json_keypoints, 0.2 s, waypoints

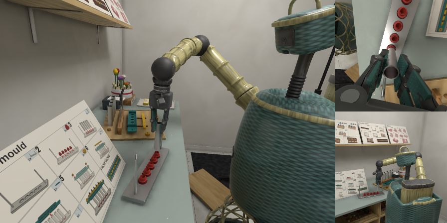R 509 120 158, 0 1 -100, 100 8 0, 22. Base. Camera 282 745 474, 28 -89 -35, -94 -33 8
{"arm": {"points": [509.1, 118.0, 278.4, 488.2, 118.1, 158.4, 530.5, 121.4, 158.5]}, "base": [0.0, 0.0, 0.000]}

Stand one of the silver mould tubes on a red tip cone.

{"arm": {"points": [509.1, 117.8, 267.2, 493.1, 118.2, 147.2, 525.7, 120.8, 147.3]}}
